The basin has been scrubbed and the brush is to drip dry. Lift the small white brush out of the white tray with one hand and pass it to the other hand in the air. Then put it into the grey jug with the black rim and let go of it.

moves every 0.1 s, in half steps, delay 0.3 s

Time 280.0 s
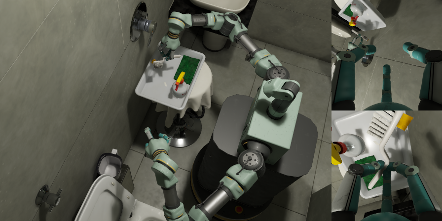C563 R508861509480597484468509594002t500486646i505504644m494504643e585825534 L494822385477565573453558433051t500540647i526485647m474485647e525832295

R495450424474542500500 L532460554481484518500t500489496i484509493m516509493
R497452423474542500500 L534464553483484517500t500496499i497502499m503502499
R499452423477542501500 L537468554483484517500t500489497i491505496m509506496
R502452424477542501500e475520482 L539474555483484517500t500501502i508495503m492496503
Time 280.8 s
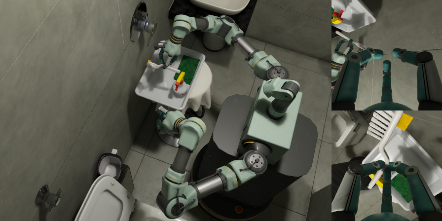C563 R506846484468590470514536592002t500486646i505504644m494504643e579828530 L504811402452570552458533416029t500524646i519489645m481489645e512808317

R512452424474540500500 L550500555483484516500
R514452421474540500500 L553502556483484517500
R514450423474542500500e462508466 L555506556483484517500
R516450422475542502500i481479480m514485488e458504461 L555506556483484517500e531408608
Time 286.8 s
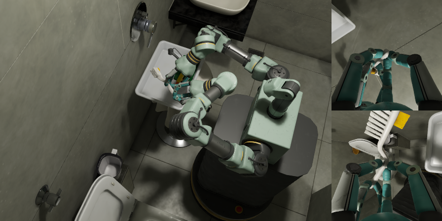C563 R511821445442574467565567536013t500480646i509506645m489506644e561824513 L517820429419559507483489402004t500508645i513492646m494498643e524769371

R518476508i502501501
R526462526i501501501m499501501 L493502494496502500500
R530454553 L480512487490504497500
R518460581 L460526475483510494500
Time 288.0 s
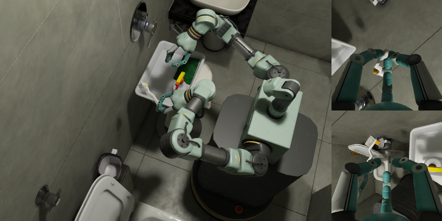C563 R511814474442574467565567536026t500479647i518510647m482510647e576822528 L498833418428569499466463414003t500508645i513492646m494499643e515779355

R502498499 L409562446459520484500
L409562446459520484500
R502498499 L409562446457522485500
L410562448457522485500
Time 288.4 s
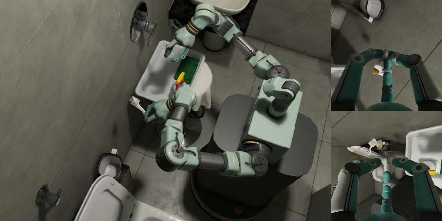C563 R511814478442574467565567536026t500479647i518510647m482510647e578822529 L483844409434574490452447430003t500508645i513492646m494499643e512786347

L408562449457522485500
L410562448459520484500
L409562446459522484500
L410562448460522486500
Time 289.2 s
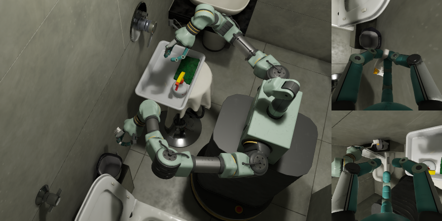C563 R511814478442574467565567536026t500479647i518510647m482510647e578822529 L452866391443576468429435474003t500508645i513492646m494499643e507797347

L420558452462518485500
L432548459468516489500
L445538466473514492500
L462524476481510495500
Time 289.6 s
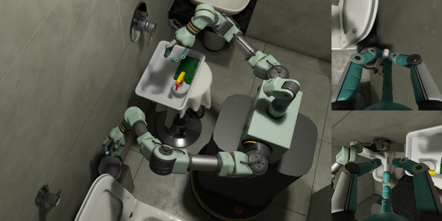C563 R511814478442574467565567536026t500479647i518510647m482510647e578822529 L437877383445572457421438498003t500508645i513492646m494499643e505806353

Lt500484490i476517482m518508487
Lt500486491i479516484m516506489
hold
L502496499
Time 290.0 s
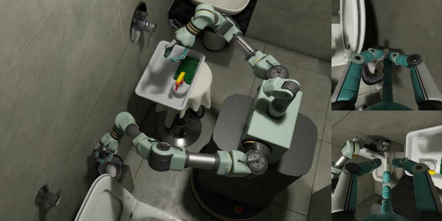C563 R511814478442574467565567536026t500479647i518510647m482510647e578822529 L429882378445568452419443511003t500508645i513492646m494499643e503812358

hold
L504500499
L516508496503500501500
L529522493503498503500
L535546490503496503500
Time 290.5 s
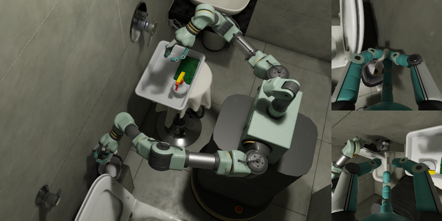C563 R511814478442574467565567536026t500479647i518510647m482510647e578822529 L429882378445568451419442511004t500508645i513492646m494499643e503812358

L534568493503496503500
L524586495
L514596497
L506600498
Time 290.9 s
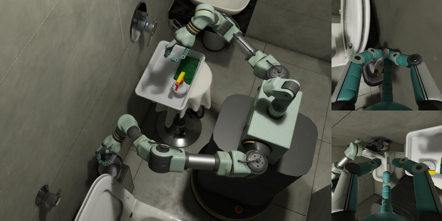C563 R511814478442574467565567536026t500479647i518510647m482510647e578822529 L433888377445568452420441509004t500508645i513492646m494499643e503814355

L502600499
L502594499
L504584499
L504566499
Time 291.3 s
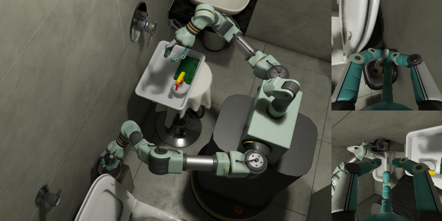C563 R510814478442574467565567536026t500479647i518510647m482510647e578822529 L435905377445568452420441508004t500508645i513492646m494499643e502825357

L504548499
L502536499
L502528499
L502518499
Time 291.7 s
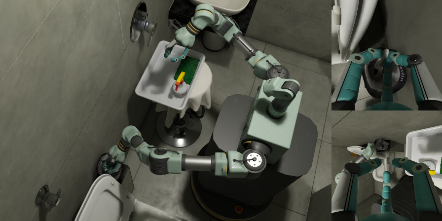C563 R511814478442574467565567536026t500479647i518510647m482510647e578822529 L435918377445568452420441508004t500508645i513492646m494499643e503835360

hold
hold
hold
Lt500489494i484513489m512505492
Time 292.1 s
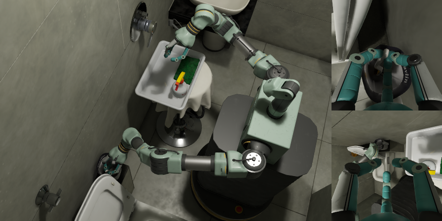C563 R511814478442574467565567536026t500479647i518510647m482510647e578822529 L435922377445568452420441508004t500508645i513492646m494499643e504839361

Lt500496498i494505497m504502498
Lt500501500i501500500m499500500
Lt500502500i502499500m498499500
Lt500503500i502499500m497498500
Lt500504499i503498499m497498500
Lt500513500i509495499m490492502
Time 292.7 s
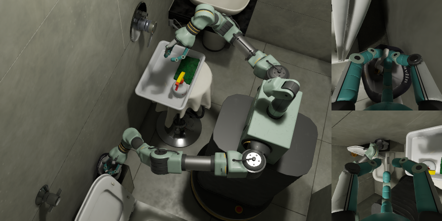C563 R511814478442574467565567536026t500479647i518510647m482510647e578822529 L435922377445568452420441508007t500510645i515491647m493499643e504839361

Lt500512501i507496500m489492503
Li503499501m491492503
Lt500503501m494495502
L504494500i499501500
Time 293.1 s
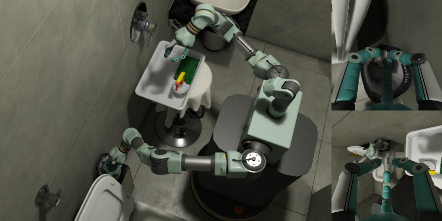C563 R511814478442574467565567536026t500479647i518510647m482510647e578822529 L435922377445568452420441508022t500520645i520488646m486494644e504839361

L510476504500498500500
L518454512
L525428520
L535410529
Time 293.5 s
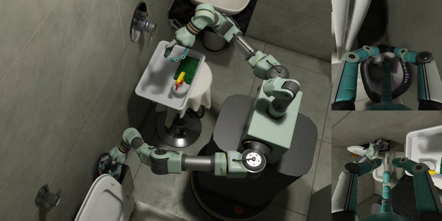C563 R511814478442574467565567536026t500479647i518510647m482510647e578822529 L435922377445568452420441508033t500525646i522487647m479488646e504838361

L545392536
L551382542
L554382543
L551390540
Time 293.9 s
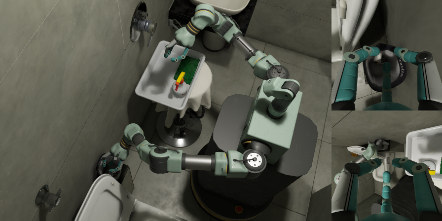C563 R511814478442574467565567536026t500479647i518510647m482510647e578822529 L439911381445568452420441508033t500525646i521488647m479488646e503827360

L541410533
L531432524
L519458516
hold
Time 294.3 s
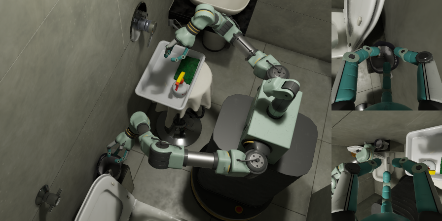C563 R511814478442574467565567536026t500479647i518510647m482510647e578822529 L447892388445568452420441508033t500525646i521488647m479488646e504812361

hold
hold
hold
L501498497
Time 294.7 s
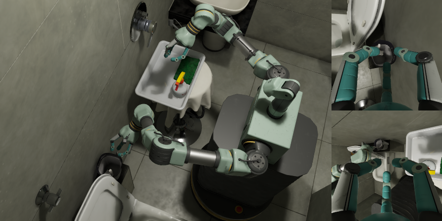C563 R511814478442574467565567536026t500479647i518510647m482510647e578822529 L450885391445568452420441508033t500525646i521488647m479488646e504808362

hold
hold
hold
hold
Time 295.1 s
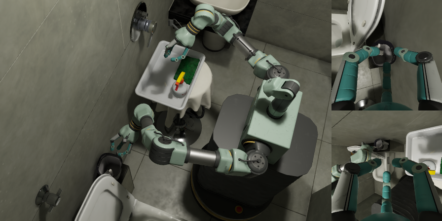C563 R511814478442574467565567536026t500479647i518510647m482510647e578822529 L450885391445568451420441508033t500525646i521488647m479488646e504808362

hold
hold
hold
hold
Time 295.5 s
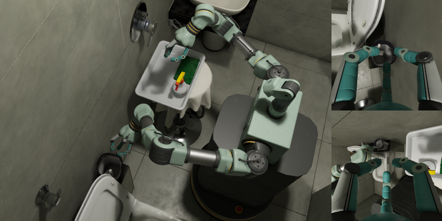C563 R511814478442574467565567536026t500479647i518510647m482510647e578822529 L450885390445568451420441508033t500525646i521488647m479488646e504808362

done
